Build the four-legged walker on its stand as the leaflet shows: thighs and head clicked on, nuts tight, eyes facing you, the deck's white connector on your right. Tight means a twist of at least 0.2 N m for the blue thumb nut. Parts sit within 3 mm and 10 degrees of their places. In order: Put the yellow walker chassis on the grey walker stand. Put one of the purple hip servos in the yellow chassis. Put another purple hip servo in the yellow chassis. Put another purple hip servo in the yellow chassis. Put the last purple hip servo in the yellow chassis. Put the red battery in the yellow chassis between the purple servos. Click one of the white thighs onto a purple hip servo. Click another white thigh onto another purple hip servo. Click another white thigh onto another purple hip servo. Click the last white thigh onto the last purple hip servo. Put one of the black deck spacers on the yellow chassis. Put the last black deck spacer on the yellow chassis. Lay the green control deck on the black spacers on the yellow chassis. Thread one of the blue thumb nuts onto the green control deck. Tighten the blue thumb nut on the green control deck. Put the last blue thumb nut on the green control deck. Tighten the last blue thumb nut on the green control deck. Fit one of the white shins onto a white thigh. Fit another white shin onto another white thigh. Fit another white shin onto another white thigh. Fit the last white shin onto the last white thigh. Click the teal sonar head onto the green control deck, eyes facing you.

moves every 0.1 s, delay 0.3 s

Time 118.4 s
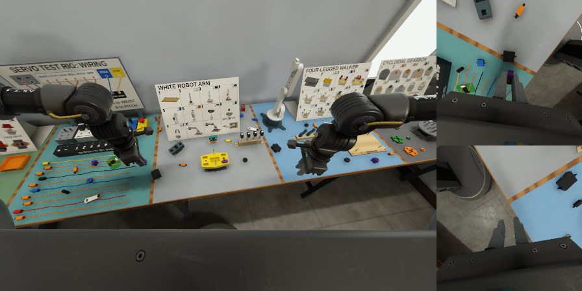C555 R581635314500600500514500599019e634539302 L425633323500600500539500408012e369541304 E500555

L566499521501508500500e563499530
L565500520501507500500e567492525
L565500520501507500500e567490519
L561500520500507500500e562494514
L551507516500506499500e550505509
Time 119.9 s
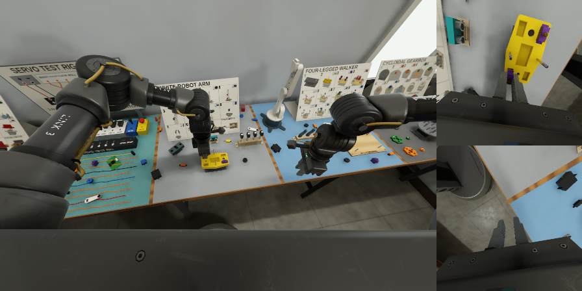C555 R581635314500600500514500599019e634539302 L483650342500600500516500401012e431551332 E500555

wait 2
L499502499500501500500
L499504499
L499505499
L500505499
L500506499
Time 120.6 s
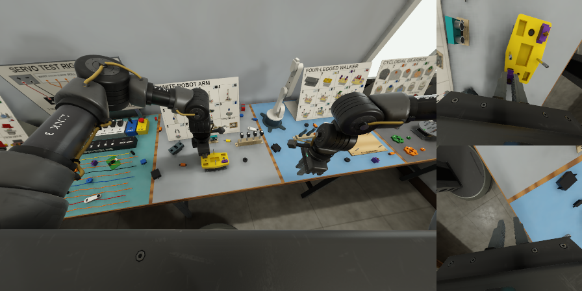C555 R581634314500600500515500599019e634539302 L483650342500600500516500401012e431551332 E500555

L500507500
L500508500
L500508500
L500505500
L500502500
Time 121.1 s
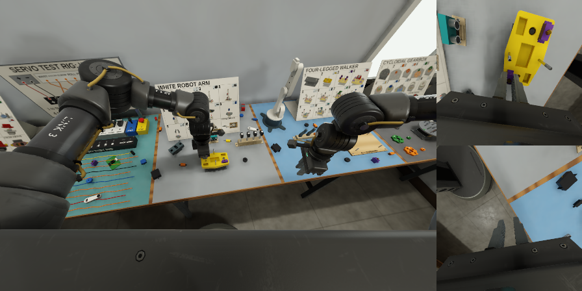C555 R581634314500600500515500599019e634539302 L483653341500600500516500401012e431553332 E500555

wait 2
L500501500500500500510
L500499500500500500508
L500493500
L500486500
L499477500
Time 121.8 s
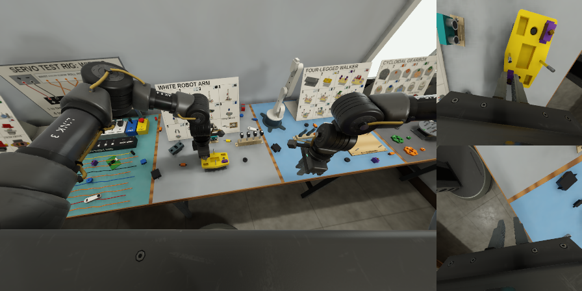C555 R581634314500600500515500599019e634539302 L483654342500600500516500401012e431554332 E500555

L499472500
L500474499
L500480500
L500489500
hold
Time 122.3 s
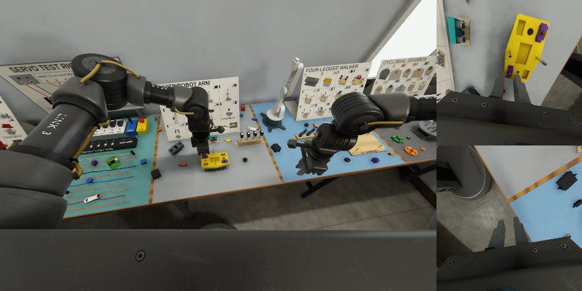C555 R581634314500600500514500599019e634539302 L483646342500600500516500401020e430549332 E500555

hold
L490501499500497500503
L478501499500494500500e482496498
L460501499500490500500e463496496
L448500499500487500500
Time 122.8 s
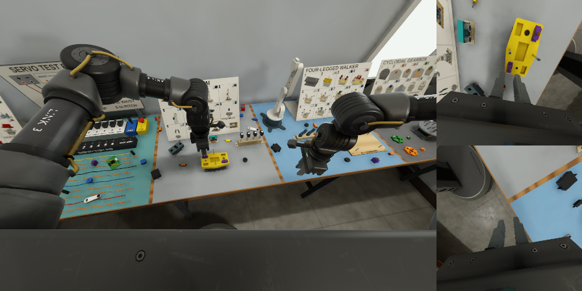C555 R581634314500600500515500599019e634539302 L483641342500600500516500401020e429545331 E500555

L436501498500485500500
L432501498500484500500
L431501498500483500500
L431501498500482500500e441497474
L432501498500482500500
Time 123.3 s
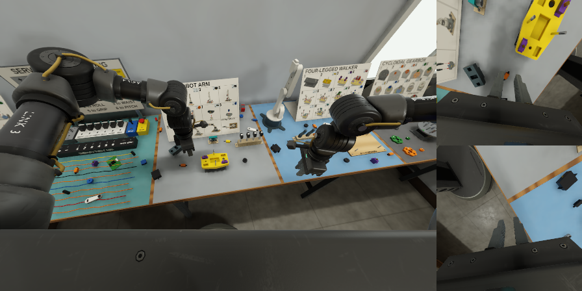C555 R581636314500600500515500599019e634539302 L463642341500600500532500405023e411546329 E500555

L432500498500483500500
L432500498500483500500
L431501498500483501500
L432501499500483501500e461500465
L431501499500483500500e466497465
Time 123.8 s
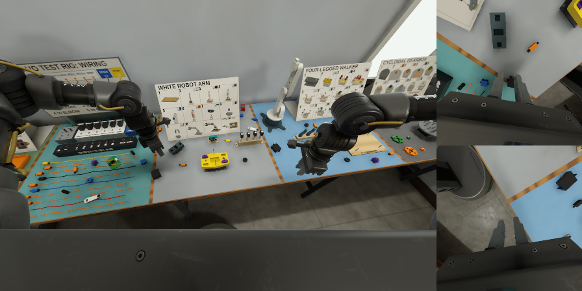C555 R581634314500600500515500599019e634539302 L430642340500600500559500419023e381545315 E500555

L431501498500482500500e469498465
R500500500 L432500498500483500500
L432501498500483501500
L432501499500483501500
L431501499500482500500
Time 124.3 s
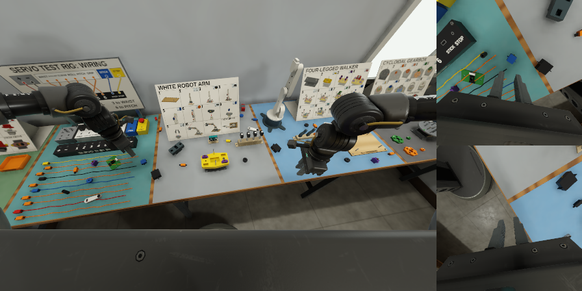C555 R581635314500600500515500599019e634539302 L396642339500600500580500440023e362544297 E500555

L432501499500483500500
L435506498500483501500e494502490
L440512498500485501500
L454522499500488501500
L470530500500492501500
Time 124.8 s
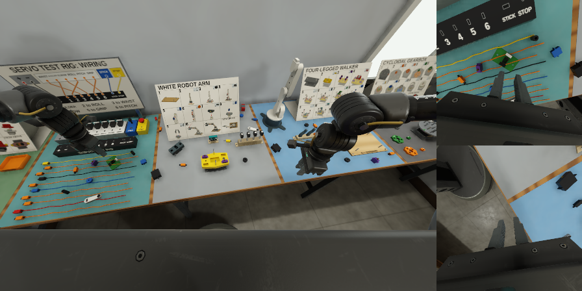C555 R581634314500600500515500599019e634539302 L362643338501600500594499466023e353547284 E500555

L485531500
L494526500
L499515500501500500500
L500506500
hold
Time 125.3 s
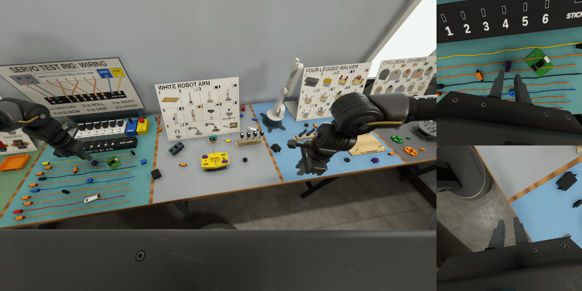C555 R581635314500600500515500599019e634539302 L342654337500600499599500483023e354553286 E500555

hold
hold
hold
hold
L500506502
L500513503
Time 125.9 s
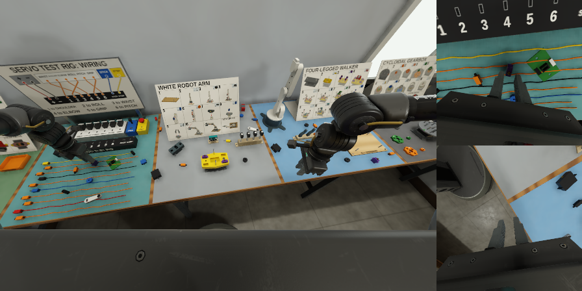C555 R581635314500600500515500599019e634539302 L341658337500600500599500483023e354555286 E500555

L500517503
L500517502
L500511501
hold
hold
L500499499500500500478
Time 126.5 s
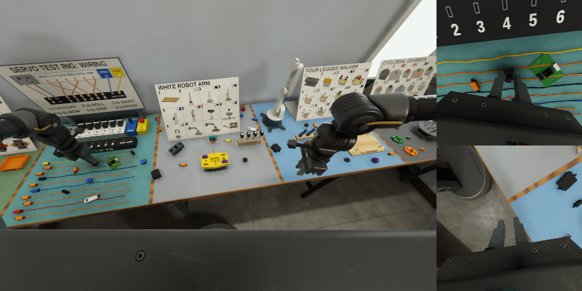C555 R581635314500600500514500599019e634539302 L341663338500600500599500483023e356559289 E500555

hold
hold
hold
hold
hold
